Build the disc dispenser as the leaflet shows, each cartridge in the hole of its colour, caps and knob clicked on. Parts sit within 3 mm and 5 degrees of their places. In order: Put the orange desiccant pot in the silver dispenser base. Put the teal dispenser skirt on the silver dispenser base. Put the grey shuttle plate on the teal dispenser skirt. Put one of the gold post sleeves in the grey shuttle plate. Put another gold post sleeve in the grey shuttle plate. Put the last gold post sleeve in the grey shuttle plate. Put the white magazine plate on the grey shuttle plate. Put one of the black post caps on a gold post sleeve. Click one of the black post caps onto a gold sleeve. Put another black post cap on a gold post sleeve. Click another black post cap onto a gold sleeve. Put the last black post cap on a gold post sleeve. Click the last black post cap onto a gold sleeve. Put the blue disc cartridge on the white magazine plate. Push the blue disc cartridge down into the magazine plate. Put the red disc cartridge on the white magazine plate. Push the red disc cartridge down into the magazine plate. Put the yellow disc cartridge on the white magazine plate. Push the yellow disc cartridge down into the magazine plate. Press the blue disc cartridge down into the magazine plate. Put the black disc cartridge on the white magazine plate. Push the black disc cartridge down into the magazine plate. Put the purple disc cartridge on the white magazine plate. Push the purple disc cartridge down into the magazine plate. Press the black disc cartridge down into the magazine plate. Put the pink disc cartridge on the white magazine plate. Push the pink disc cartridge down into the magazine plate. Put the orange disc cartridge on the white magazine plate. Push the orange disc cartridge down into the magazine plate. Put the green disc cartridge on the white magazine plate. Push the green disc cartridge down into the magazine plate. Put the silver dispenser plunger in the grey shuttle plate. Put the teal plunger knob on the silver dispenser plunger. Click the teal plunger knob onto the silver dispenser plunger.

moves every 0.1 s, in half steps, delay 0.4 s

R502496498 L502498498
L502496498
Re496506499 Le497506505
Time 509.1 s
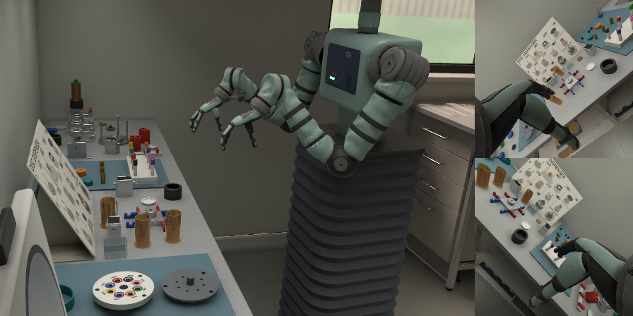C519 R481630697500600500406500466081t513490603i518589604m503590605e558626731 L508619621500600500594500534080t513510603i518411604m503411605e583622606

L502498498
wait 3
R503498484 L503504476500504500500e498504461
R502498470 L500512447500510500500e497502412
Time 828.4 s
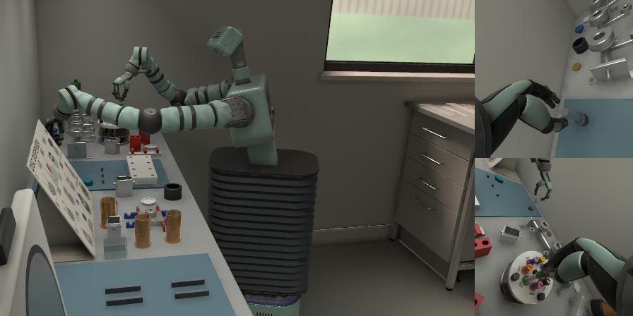C519 R384632804500600500418500442000t514534604i518544604m503544604e442639851 L343653709500600500587500451029t512481604i520440605m506440605e434622685

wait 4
R502506501 L506508502
R500516500 L506520502
R502522501 L504522501
R504526501 L504518501
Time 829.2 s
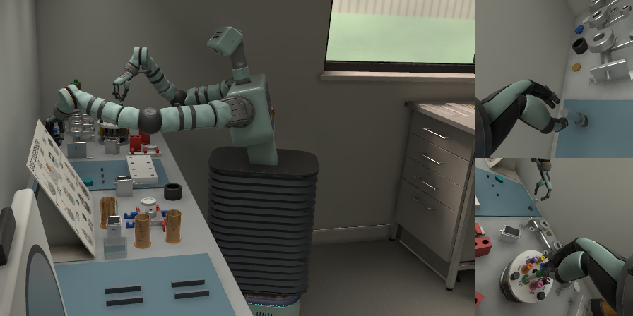C519 R384632804500600500418500442000t514534604i518544604m503544604e442639851 L343652709500600500587500451029t512481604i520440605m506440605e434622685

R503532503 L504510501
R501544504i499496499m501501501
R498548506i499494498m501502502 L499498504
R498552506t501501501i499492497m501504503e514540494
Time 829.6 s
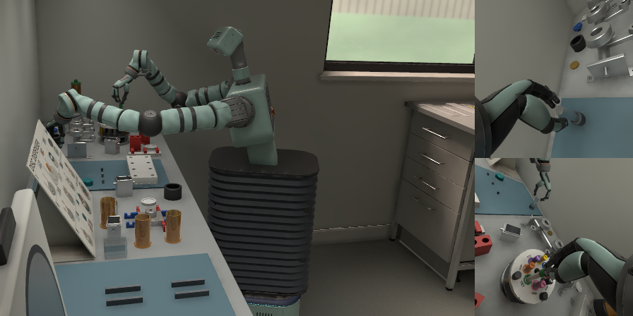C519 R383636804500600500418500442000t513534604i518545605m503543603e443642851 L344657709500600500587500451029t512481604i520440605m506440605e434624685

R499552504t501501501i499490496m501505504
R499546502i500489495m500507505
R501532502
R501520502
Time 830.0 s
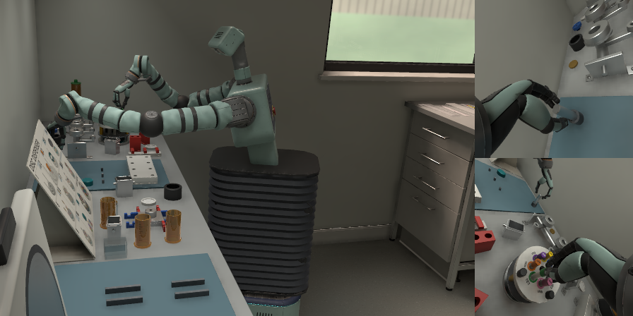C519 R384642804500600500418500442000t513534604i517545605m504542603e445646851 L344658709500600500587500451029t512481604i520440605m506440605e434625685

Rt502504498i498505502m498504502
Rt503505496i498506502m497507502
R499506504t503507495m496509502
R499494504t504508495i499503501m497511504
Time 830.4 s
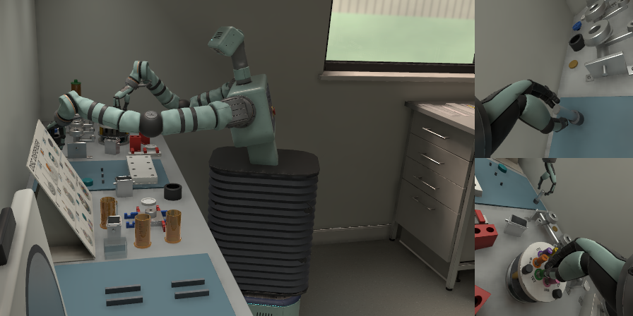C519 R384647804500600500418500442000t512533605i519540603m504541603e447651851 L344658709500600500587500451029t512481604i520440605m506440605e434625685

R501482502t504508496i500501500m499511505
R504474501t502504500i501498499m503507505
R506478502t500499503m503496500
Rt499497503m502492497
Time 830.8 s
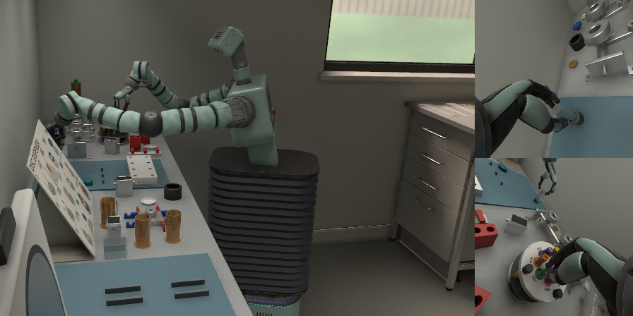C519 R384647804500600500419500442000t513535602i517546605m502544603e447651851 L344658709500600500587500451029t512481604i520440605m506440605e434625685

Rt499497502m500492497
Rm500496498
Ri500498500m500498499
hold
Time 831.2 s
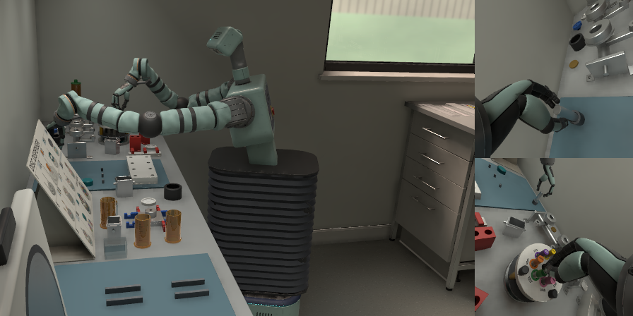C519 R384644804500600500418500442000t515537603i518547605m504550607e446648852 L344658709500600500587500451029t512481604i520440605m506440605e434625685

Lt500495500i500505500m500505500
hold
Li500505500m500505500
Lt500496500i500505500m500505500
Li500505500m500505500
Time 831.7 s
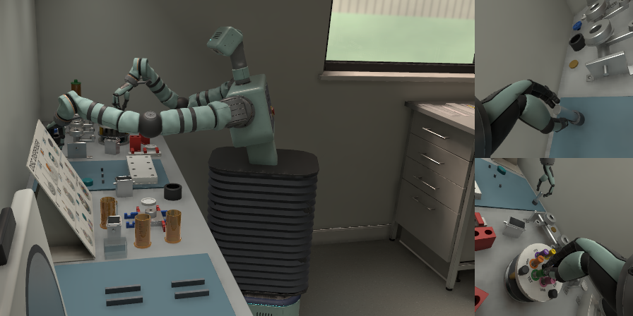C519 R384644804500600500418500442000t514534604i518545605m504544604e446648852 L343658709500600500587500451029t512481604i520440605m506440605e434625685

Lt500497500i500505500m500505500
Lt500497500i500505500m500505500
Lt500498499i500501499m500501499
Lt501493498i499502499m500502498
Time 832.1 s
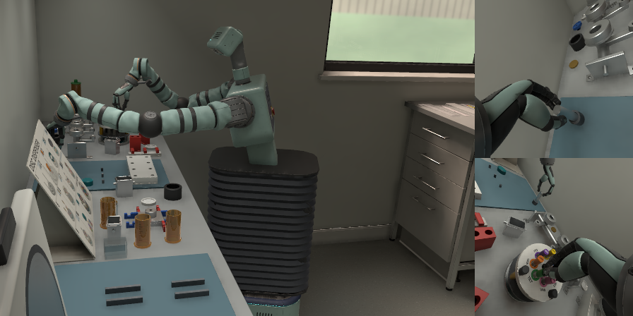C519 R384644804500600500418500442000t514534604i518545605m504544604e446648852 L344658709500600500587500451018t513476604i520446605m506445605e434625685

Lt501488496i499504498m499504497
R500492513 L504484501i499505498
R496486534 L504464501i499506498m500505498
R493478558e502490521 L507442506
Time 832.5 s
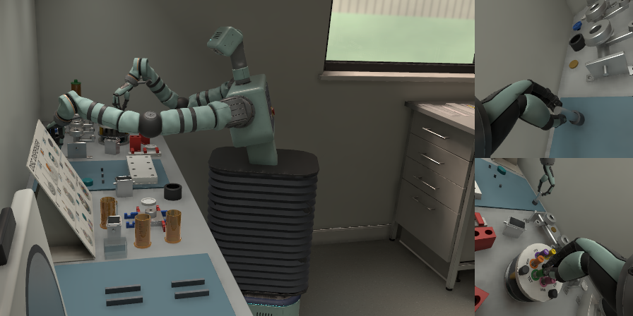C519 R384644804500600500418500442000t514534604i518545605m504544604e446648852 L344658709500600500587500451013t513475605i520449606m506450606e434625685

R491470581e502484528 L509424513
R489466593e504476535 L513416527
R489464595e504472537 L521414550500502500500
R492468583e502474528 L527422571
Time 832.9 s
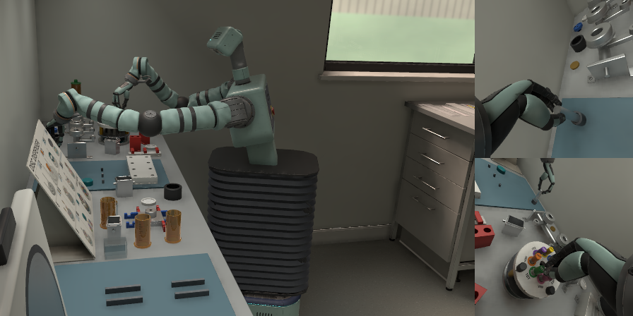C519 R383643808500600500418500442000t514534604i518545605m504544604e446647853 L343655709500600500587500451011t513473604i520449605m505450605e434623685

R494476563 L532436582
R497484539 L536448590
L536460596500502500500
L538468599
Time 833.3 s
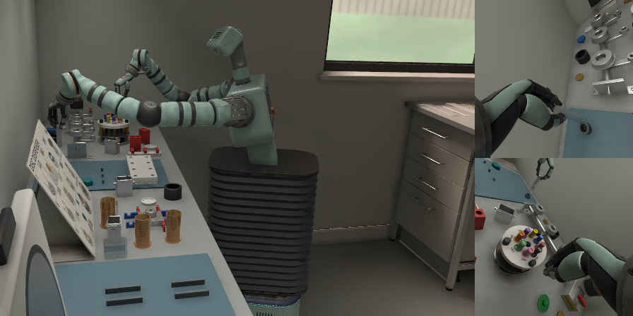C519 R380636827500600500419500442000t514534604i518545605m504544604e447642862 L346638716500600500587500450011t513473604i520449605m506450605e433615686

L537474601
R502496501 L537476601502502501500
L539478599
L539478601500502500500
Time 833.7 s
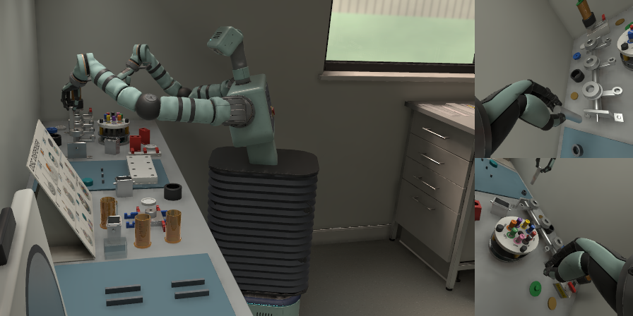C519 R379633836500600500419500442000t514534604i518545605m504544604e447639865 L352626735500600500586500450011t513473604i520449605m506450605e432610690

L539480601
L539480601
L537484601502502501500
L538492599
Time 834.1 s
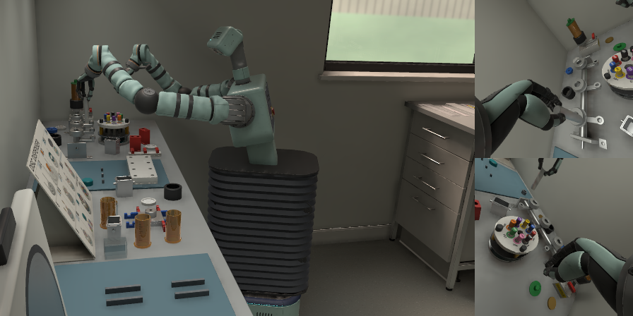C519 R379633836500600500418500442000t514534604i518545605m504544604e447639865 L360622758500600500586500449011t513473604i520449605m506450605e430607699

L538502599500502500500
L535522587
L528552567
L519560541502502501500
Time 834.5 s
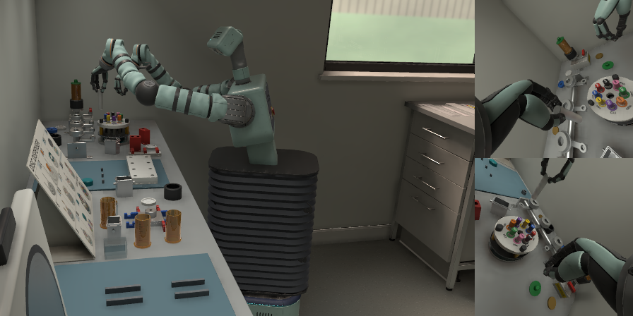C519 R379633836500600500418500442000t514534604i518545605m504544604e447639865 L368618781500600500585500448011t513473604i520449605m506450605e428603713

L509552513
L502536499e497520495
L503522497
L505510497
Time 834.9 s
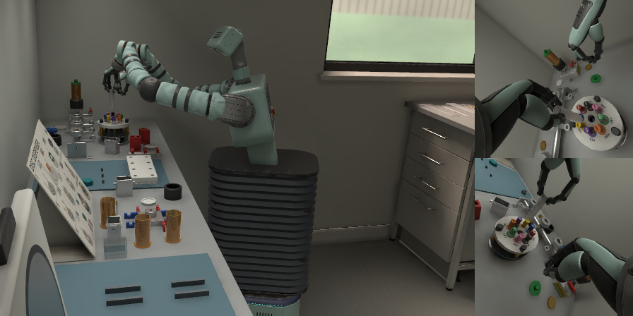C519 R379633837500600500418500442000t514534604i518545605m504544604e447639865 L375624800500600499585500447011t513473604i520449605m506450605e429604726

L503504497
hold
hold
hold
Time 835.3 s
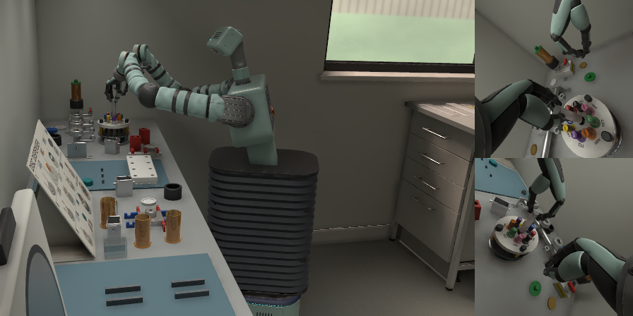C519 R379633836500600500418500442000t514534604i518545605m504544604e447639865 L376634803500600500585500447011t513473604i520449605m506450605e428609725

hold
R503496497
R504496495 L504498495
L502498494
hold
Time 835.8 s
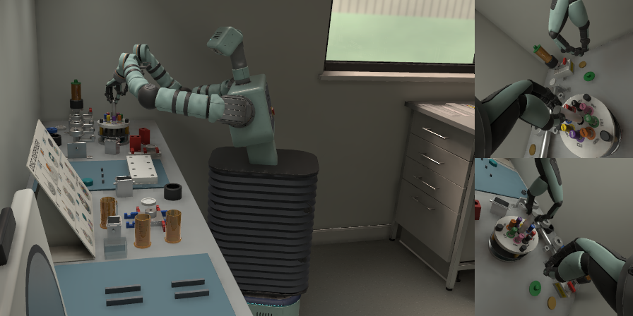C519 R379633836500600500418500442000t514534604i518545605m504544604e447639865 L376635802500600500584500447011t513473604i520449605m506450605e428610725

hold
hold
Lt502491498
hold
Lm499504499
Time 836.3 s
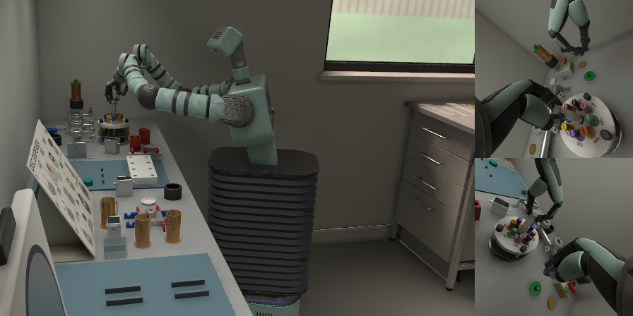C519 R379633836500600500418500442000t514534604i518545605m504544604e447639865 L376635802500600500584500447011t513473604i520449605m506450605e428610725

Lt501490497
Lt500490497
hold
hold
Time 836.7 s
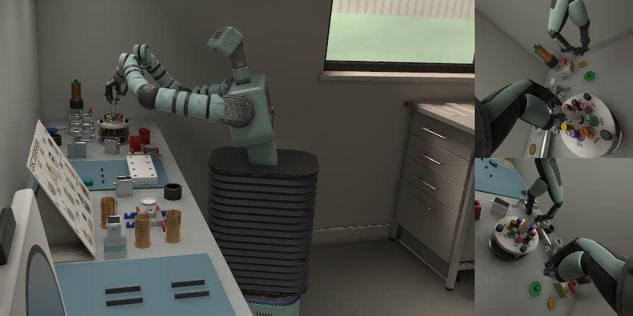C519 R379633836500600500418500442000t514534604i518545605m504544604e447639865 L376635802500600500584500447011t514473604i520449605m506450605e428610725

hold
hold
L501498498498500499500
L499500498
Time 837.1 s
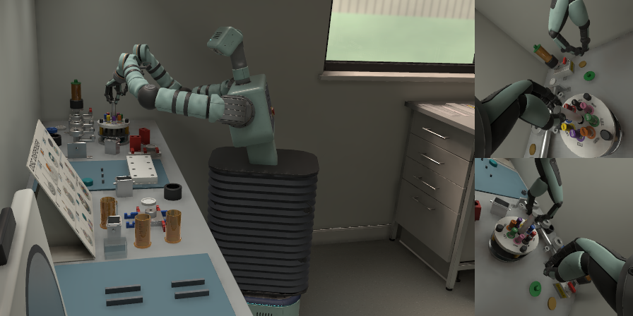C519 R379633836500600500418500442000t514534604i518545605m504544604e447639865 L376635802500600500584500447011t513473604i520449605m505450605e428610725

L501504498499500498500
L503508497
L503510497
L503510497
hold
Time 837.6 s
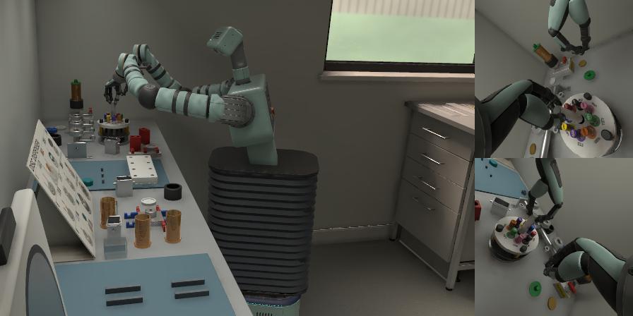C519 R379633836500600500418500442000t514534604i518545605m504544604e447639865 L375636802501600499585499447011t513473604i520449605m505450605e428610725

hold
hold
L502510499
L502522499
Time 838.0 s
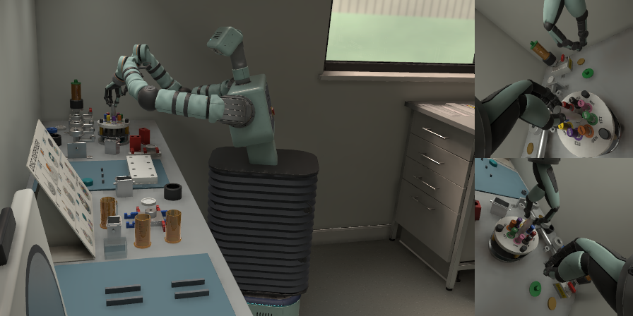C519 R379633836500600500418500442000t514534604i518545605m504544604e447639865 L375639802501600498585498447011t513473604i520449605m505450605e428611725

L503524497
L503518497
L502508499
hold
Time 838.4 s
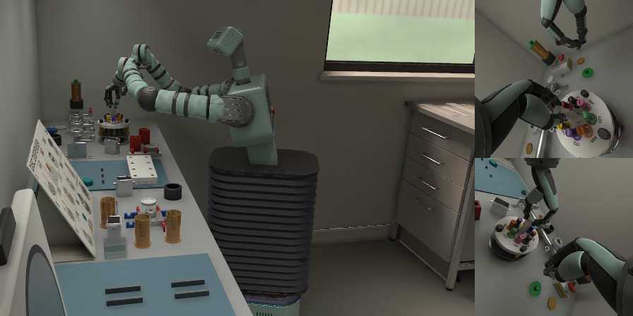C519 R379633836500600500418500442000t514534604i518545605m504544604e447639865 L375641802501600498585498447011t513473604i520449605m505450605e428612725

hold
L503496497
Lt501493498i499504499m500503499
Lt500498500i500502500m500501500
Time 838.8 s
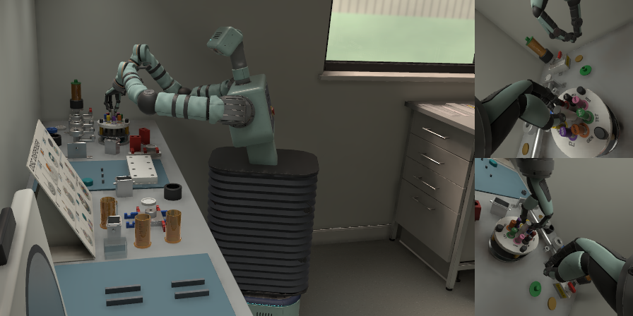C519 R379633836500600500418500442000t514534604i518545605m504544604e447639865 L375644802501600498585498447011t513473604i520449605m505450605e427615725

Lt500501500i500499500m500499500
Lt500501500m500499500
Lt500502500i500498500m500498500
Lt500502500i500497500m500497500
L502494499t500505500i500494500m500493500
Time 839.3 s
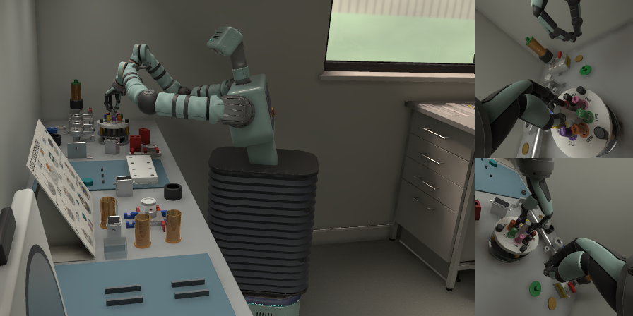C519 R379633836500600500418500442000t514534604i518545605m504544604e447639865 L375644802501600498585498447012t513474604i520448606m505450605e428615725

L503476497t500511500i500489500m500488500
L504456493t500515500i500485500m500484500
L506448466t500513500i500487500m500487500
L506452437
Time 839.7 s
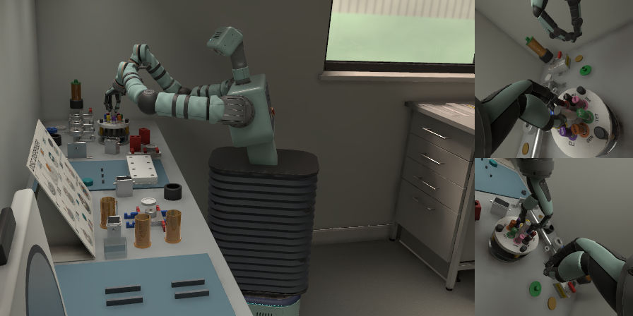C519 R379633836500600500418500442000t514534604i518545605m504544604e447639865 L375644802501600498585498447017t513476604i520446605m505447605e428615725

L505474412
L507498398500498500500
L508510394
L508516396
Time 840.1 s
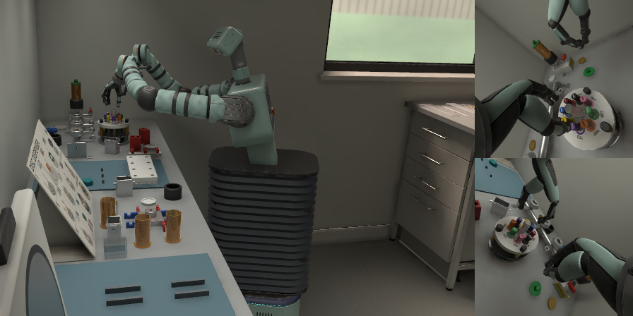C519 R379633836500600500418500442000t514534604i518545605m504544604e447639865 L376636797501600498585498447048t513491605i520430606m505430606e427611722

L508520396500500500500
L508520396
L507522393
L506522395501498498500
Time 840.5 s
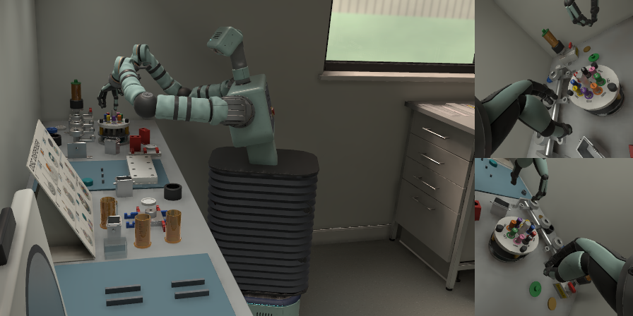C519 R379633836500600500418500442000t514534604i518545605m504544604e447639865 L377636775500600499585499447052t513493604i520428605m505429605e428613703

L508520396
L507520398498498499500
L507520398
L507520398
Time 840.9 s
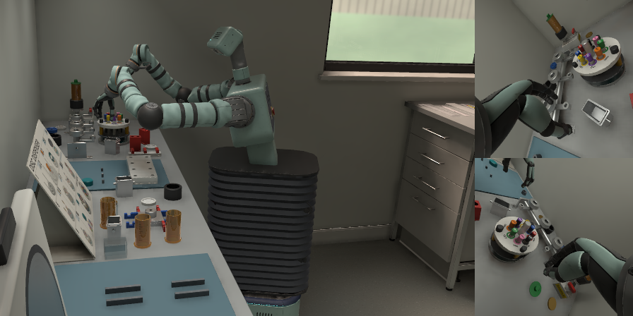C519 R379633836500600500418500442000t514534604i518545605m504544604e447639865 L378641752500600499585500448052t513493604i520428605m505429605e435617682

L507520398500498500500
L507520398
L507520398
L509520400
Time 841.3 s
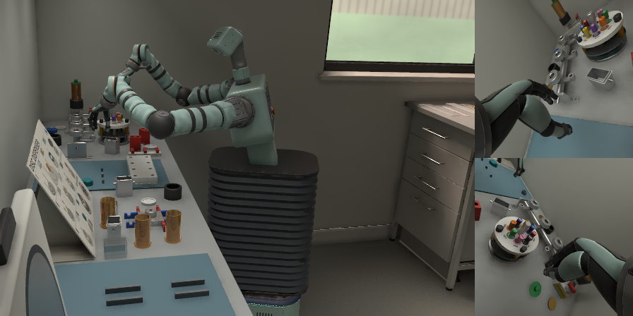C519 R379633836500600500418500442000t514534604i518545605m504544604e447639865 L379646729500600499586500448052t513493604i520428605m505429605e446619666

L509518400500498500500
L507518400
L507522400
L508526402
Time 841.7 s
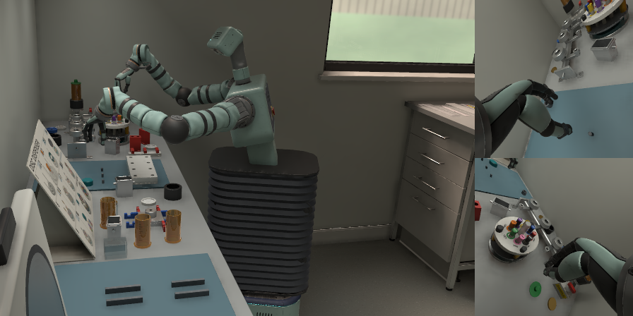C519 R379633836500600500418500442000t514534604i518545605m504544604e447639865 L380651706500600500586500449052t513493604i520428605m505429605e459619654

L508534411
L506544425
L504548457500498500500
L504542487
